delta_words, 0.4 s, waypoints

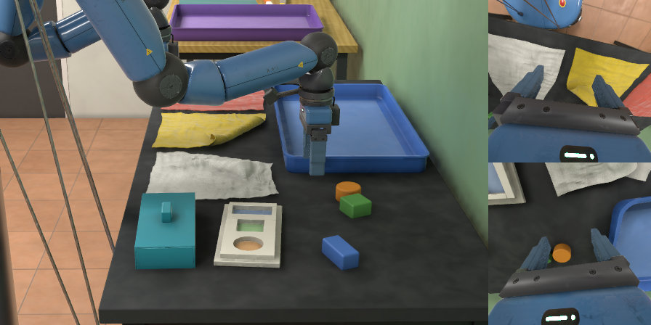R 143 601 1485, 0 100 0, -8 0 100, 79. L -183 534 1712, 4 100 1, -4 0 100, 94. Base. Camera 673, 0 38 93, 100 -1 0

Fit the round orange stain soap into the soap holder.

R right 29 down 6 near 13 cw 25 L right 0
